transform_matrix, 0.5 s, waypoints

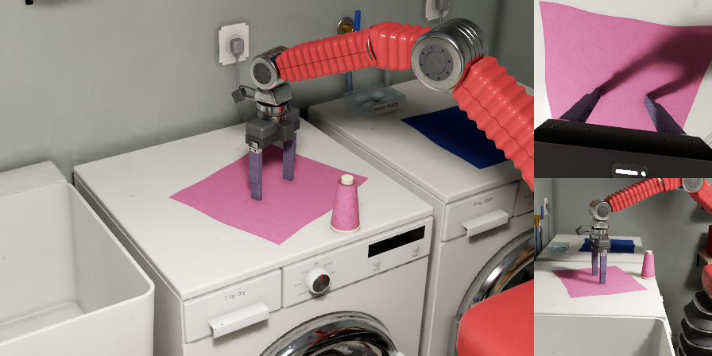R 678 260 14, 0 0 -100, 34 -94 0, 100. Camera -773 1144 974, 75 -45 -49, -51 -86 0
matrix: 0.939 0.345 0.003 0.678 0.345 -0.939 0.001 0.260 0.003 0.000 -1.000 0.014; gripper: 0.100

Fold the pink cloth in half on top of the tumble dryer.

matrix: 0.941 0.337 -0.005 0.703 0.337 -0.941 0.019 0.204 0.002 -0.019 -1.000 0.047; gripper: 0.060
